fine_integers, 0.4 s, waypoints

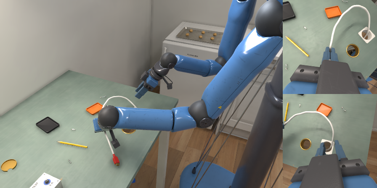R 508 -30 103, 59 7 -80, 12 -99 0, 34. L 616 201 71, 31 -56 -77, -89 -46 -2, 6. Base. Camera 342 918 772, 13 -81 -57, -99 -16 0
50758,-2980,10347,-29385,-1842,-9787,3404,61576,20137,7136,22830,-14022,8369,607,0,0,0

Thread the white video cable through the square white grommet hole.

50975,-5038,12353,-29908,-1906,-8238,3404,58718,20942,6134,20891,-17324,6498,0,-7,1,0
